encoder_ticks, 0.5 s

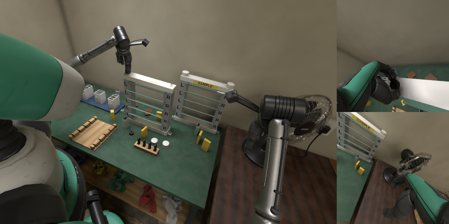R joints 75 31 -34 91 49 -97 18, 600 -174 360, 1 -3 -100, 96 27 0, 66, tips 15 6 125, 23 87 126, 6 87 126, -10 40 66, -21 39 60. L joints 61 71 -27 102 43 -113 72, 478 499 346, 2 0 -100, -38 -92 -1, 34, tips 15 -22 124, 24 -72 126, 6 -71 126, -10 -40 65, -21 -39 59. Torso joints 253. Base. Camera 159 -281 721, 50 61 -62, 82 -57 10
2900,2405,1656,3087,2611,940,2255,66,15,6,125,23,87,126,6,87,126,-10,40,66,-21,39,60,2741,2856,1740,3207,2534,761,2864,34,15,-22,124,24,-72,126,6,-71,126,-10,-40,65,-21,-39,59,253,0,0,2048

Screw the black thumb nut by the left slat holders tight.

2900,2405,1656,3088,2611,940,2255,65,15,7,125,24,87,126,6,87,126,-10,40,65,-21,39,60,2732,2865,1746,3210,2547,773,2848,28,15,-26,124,24,-67,126,6,-66,126,-10,-40,66,-21,-39,59,253,0,0,2048
